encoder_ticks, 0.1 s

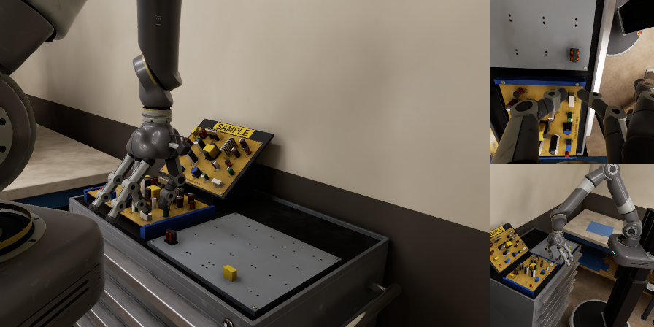R joints 23 33 35 115 -38 49 -136, 533 58 68, -4 2 -100, -87 49 4, 17, tips 0 -21 176, 30 113 166, 0 19 178, -30 118 163. Torso joints 899. Base. Camera -177 -329 378, 93 25 -26, 27 -96 5
2305,2422,2442,3354,1612,2605,499,17,0,-21,176,30,113,166,0,19,178,-30,118,163,899,0,0,2048

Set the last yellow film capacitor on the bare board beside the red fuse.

2387,2396,2454,3404,1634,2587,435,17,0,-22,176,30,124,158,0,19,178,-30,123,158,899,0,0,2048
